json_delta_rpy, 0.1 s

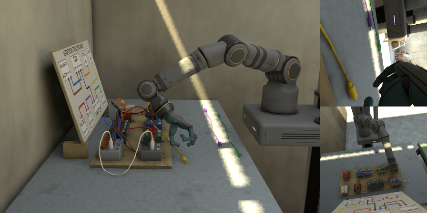R 436 263 48, -9 52 -85, -98 -18 -1, 12, tips 14 22 90, 14 57 91, 5 37 62. Base. Camera 504 1353 470, 1 -97 -26, -100 -1 1

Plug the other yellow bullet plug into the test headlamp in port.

{"arm": {"position": {"x": -0.2, "y": 0.1, "z": -1.2}, "rotation": {"roll": 0.0, "pitch": 0.0, "yaw": -0.4}}}
